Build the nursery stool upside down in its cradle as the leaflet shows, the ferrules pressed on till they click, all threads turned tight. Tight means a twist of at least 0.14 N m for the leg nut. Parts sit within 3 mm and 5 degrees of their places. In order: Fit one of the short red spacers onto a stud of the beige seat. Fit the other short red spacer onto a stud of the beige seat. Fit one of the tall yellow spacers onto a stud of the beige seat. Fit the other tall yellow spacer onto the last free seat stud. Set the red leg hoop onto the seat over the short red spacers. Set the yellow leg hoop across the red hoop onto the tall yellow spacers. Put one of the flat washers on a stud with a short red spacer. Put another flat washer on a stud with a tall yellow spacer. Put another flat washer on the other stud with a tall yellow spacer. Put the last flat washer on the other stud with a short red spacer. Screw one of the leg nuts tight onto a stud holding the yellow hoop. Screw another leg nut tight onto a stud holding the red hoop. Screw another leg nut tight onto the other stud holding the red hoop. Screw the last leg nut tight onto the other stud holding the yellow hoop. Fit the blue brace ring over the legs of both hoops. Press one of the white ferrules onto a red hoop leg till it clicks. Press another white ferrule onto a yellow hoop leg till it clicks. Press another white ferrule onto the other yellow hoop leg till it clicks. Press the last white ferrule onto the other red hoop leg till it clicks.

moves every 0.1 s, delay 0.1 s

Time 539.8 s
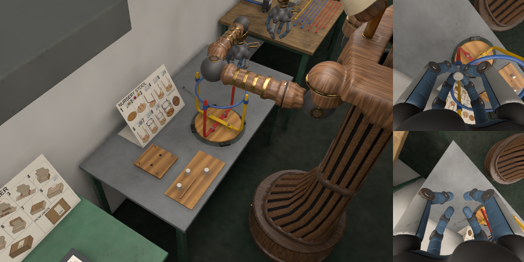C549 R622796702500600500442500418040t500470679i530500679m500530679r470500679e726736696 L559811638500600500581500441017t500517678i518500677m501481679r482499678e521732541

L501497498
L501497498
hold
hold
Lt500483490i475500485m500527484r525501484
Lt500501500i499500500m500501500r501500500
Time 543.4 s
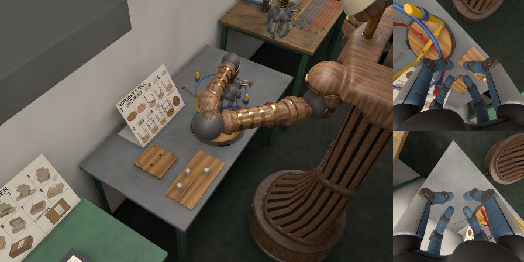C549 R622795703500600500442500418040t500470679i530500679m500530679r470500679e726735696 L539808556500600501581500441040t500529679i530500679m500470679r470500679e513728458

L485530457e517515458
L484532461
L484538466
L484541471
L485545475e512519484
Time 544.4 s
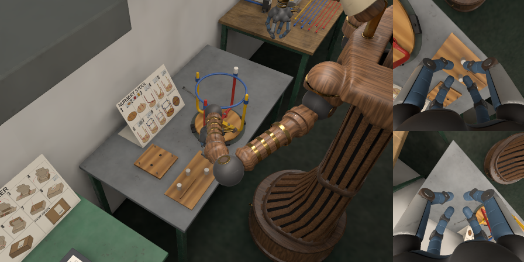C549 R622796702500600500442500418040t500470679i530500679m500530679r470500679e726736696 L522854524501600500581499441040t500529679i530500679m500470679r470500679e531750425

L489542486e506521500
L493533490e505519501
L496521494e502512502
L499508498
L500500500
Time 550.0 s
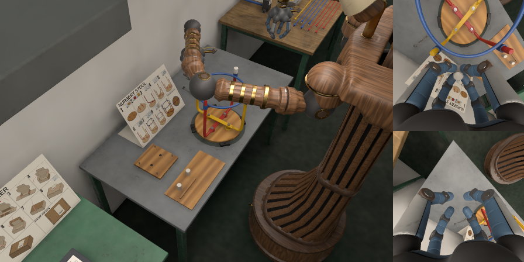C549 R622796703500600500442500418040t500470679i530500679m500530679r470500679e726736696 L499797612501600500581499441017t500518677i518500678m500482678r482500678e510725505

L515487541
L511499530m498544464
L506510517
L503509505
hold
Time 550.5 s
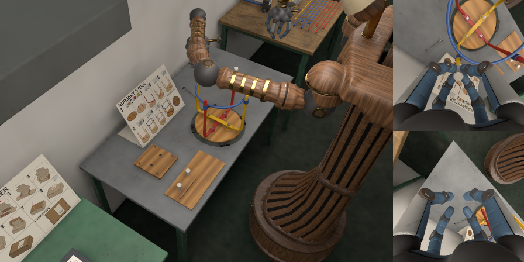C549 R622796703500600500442500418040t500470679i530500679m500530679r470500679e726736696 L505796629501600500581499441017t500518677i518500678m500482678r482500678e514724524

L500499497
hold
hold
hold
L501507499e501503504
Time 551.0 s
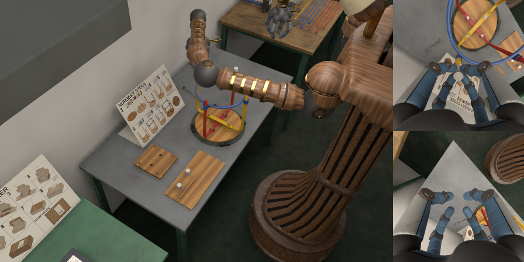C549 R622796703500600500442500418040t500470679i530500679m500530679r470500679e726736696 L505796629500600500581500441017t500518677i518500678m500482678r482500678e514725524

L501515499e501507504
L500516498e501508504
L500513498
L501508499
L501507499
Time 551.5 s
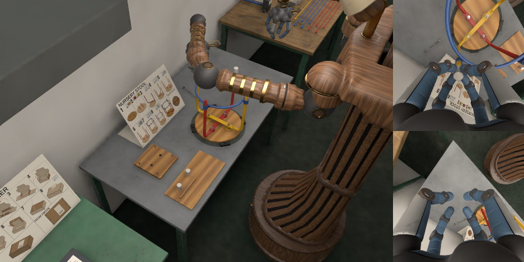C549 R622796703500600500442500418040t500470679i530500679m500530679r470500679e726736696 L505803629500600500581500441017t500518677i518500678m500482678r482500678e514727524

hold
hold
hold
L501508498
L501516498
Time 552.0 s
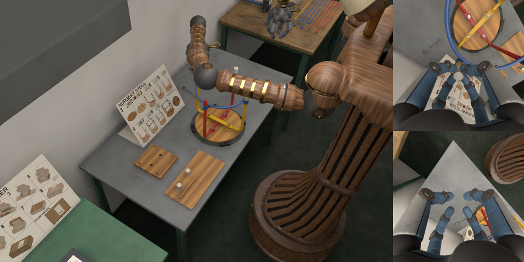C549 R622796703500600500442500418040t500470679i530500679m500530679r470500679e726736696 L505805629500600500581500441017t500518677i518500678m500482678r482500678e514729524

L500516499
L500512499
L501510498
L501510498
hold
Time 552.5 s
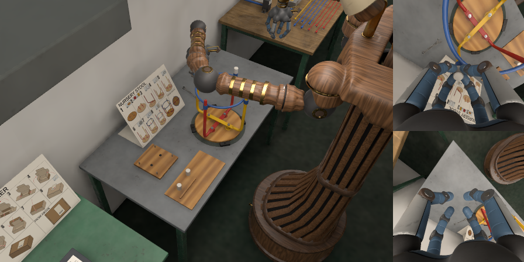C549 R622795702500600500442500418040t500470679i530500679m500530679r470500679e726736696 L505811629500600501581500441017t500518677i518500678m500481678r482500678e514733524

L500510498i456500463m500544463r545500462
hold
hold
L501506498
L501503498
L501500498e500497504
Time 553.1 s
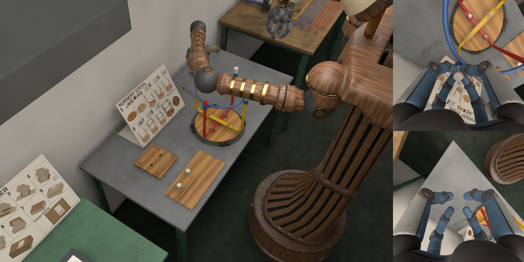C549 R622796702500600500442500418040t500470679i530500679m500530679r470500679e726736696 L505811629500600501581500441017t500518677i518500678m500482678r482500678e514733524

L501498498
L501497498
hold
hold
Lt500484490i475500484m500525484r526500484
Lt500501500i499500500m500501500r501500500
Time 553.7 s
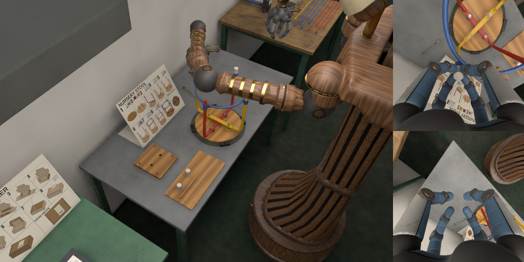C549 R622796703500600500442500418040t500470679i530500679m500530679r470500679e726736696 L505811629500600500581500441017t500518677i518500678m500482678r482500678e514732524

Li501500500m500499500r499500500
Lt500501500m500499500r499500500
Lt500501499i501500499m500499499r499500499
Lt500502499i501500499m500499499r499500499
Lt500509500i508500499m500492499r491500499
Lt500508501i508500500m500491500r491500500
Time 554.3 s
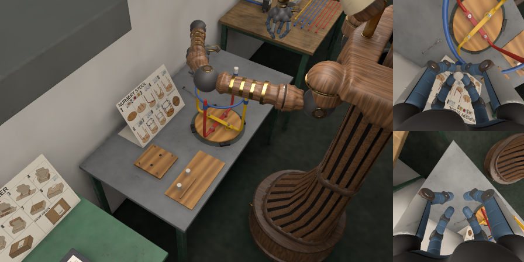C549 R622796703500600500442500418040t500470679i530500679m500530679r470500679e726736696 L505810629500600500581500441024t500521677i522500678m500478678r479500679e514732524

Lm500494501
Lt500502501r497500501
L500495499
L500487499
L500481498
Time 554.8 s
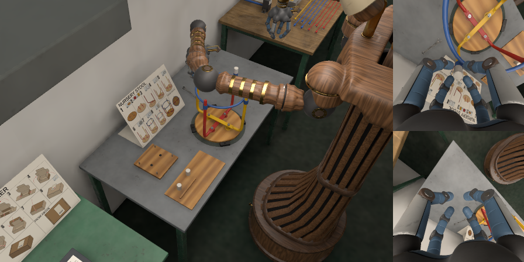C549 R622796703500600500442500418040t500470679i530500679m500530679r470500679e726736696 L505810629500600500581500441040t500530678i529500678m500470679r470500679e514731524

L501479498
L499479493
L496479486e498489491
L491485474e495490481
L487494461e492498468
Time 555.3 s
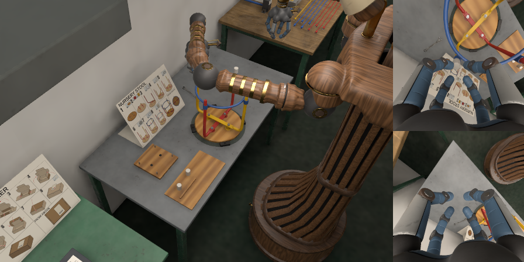C549 R622796703500600500442500418040t500470679i530500679m500530679r470500679e726736696 L504799626500600500581500441040t500530679i529500678m500470679r470500679e513726521

L484505452e492504460
L482512449e493506457
L483516449e495509458
Re497498501 L484517451499501500500e497509459
L486522452e499514460
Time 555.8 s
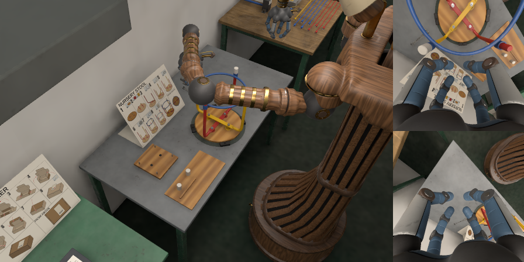C549 R622795702500600500442500418040t500470679i530500679m500530679r470500679e726736696 L495802602500600501581501441040t500530679i529500678m500470679r470500679e509726497

Re496498501 L486522453e500513462
L488527452e501516462
L489528454e504513463
L491533455e505519467
L492532457e506518469
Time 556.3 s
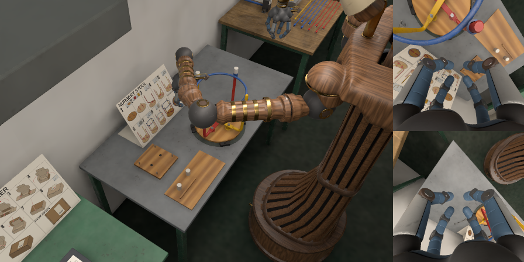C549 R622796702500600500442500418040t500470679i530500679m500530679r470500679e726736696 L488816576500600500580500440040t500530679i529500678m500471679r470500679e510733474

L494534458e508518468
L496535458500499500500e509518470
L498535458e511518469
L501536458e512519470
L504534458e513517471
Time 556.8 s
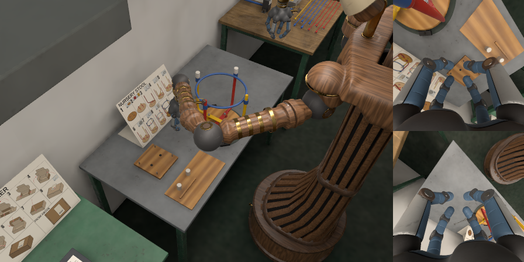C549 R622796702500600500442500418040t500470679i530500679m500530679r470500679e726736696 L485836553500600500581500441040t500530679i529500678m500471679r470500679e515743455

L506533457e515517470
L509532457e516516471
L512532457e518514470
L513533459e518514473
L511536463e517515477
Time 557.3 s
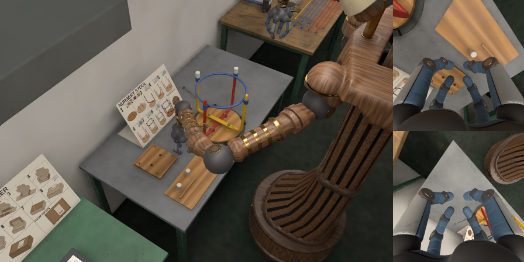C549 R622795702500600500442500418040t500470679i530500679m500530679r470500679e726736696 L489855529500600500581500441040t500530679i530500678m500471679r470500679e524752436

L509536473
L506531485
L503521494
L501509498
hold
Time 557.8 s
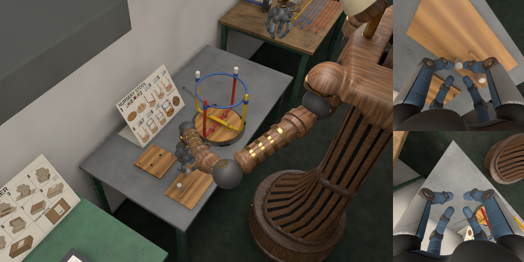C549 R622795702500600500442500418040t500470679i530500679m500530679r470500679e726736696 L492872517500600500581500441040t500530679i529500678m500471679r470500679e531761429

hold
hold
hold
L500508499
L500517499
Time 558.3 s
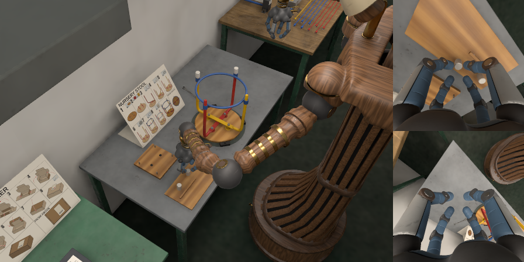C549 R622795702500600500442500418040t500470679i530500679m500530679r470500679e726736696 L492873517500600500581500441040t500530679i529500678m500471679r470500679e531761429

L501521500e499511507
L501520499
L501516499
L501510499
L501504499
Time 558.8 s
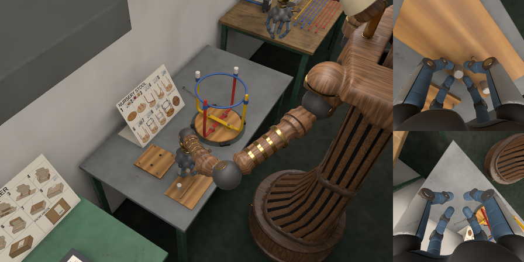C549 R622796702500600500442500418040t500470679i530500679m500530679r470500679e726736696 L492883517500600500581500441040t500530679i529500678m500471679r470500679e531767431

hold
hold
Lt500498500i498500500m500502500r503500500
Lt500495500i496500500m500505500r505500500
Lr505500500
Lt500495500i496500500m500505500r506500500
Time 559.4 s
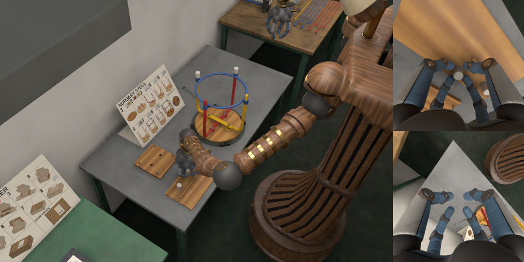C549 R622795702500600500442500418040t500470679i530500679m500530679r470500679e726736696 L492884517500600500581500441034t500527679i527500678m500473679r473500679e532767432

Lt500496500i496500500m500505500r506500500
Lt500496500i496500500m500505500r506500499
Lt500495500i496500500m500505500r506500499
Lt500495500i496500500m500505500r506500500
Lt500501500i495500500m500501500r501500500
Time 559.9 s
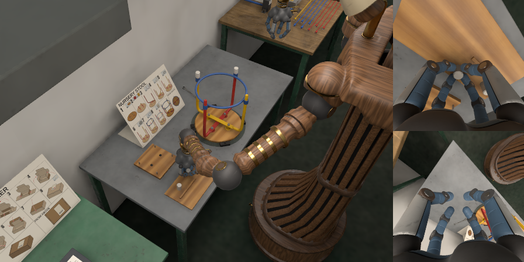C549 R622795702500600500442500418040t500470679i530500679m500530679r470500679e726736696 L492884517500600500581500441021t500520679i522500679m500479680r481500680e532767432

Lt500493496i490500495m500511494r510500494
Lt500480488i473500482m500529481r528500481
Lt500470480i460499469m500542468r541500468
L500498500t500476485i468499477m500534476r534500476
L501488500
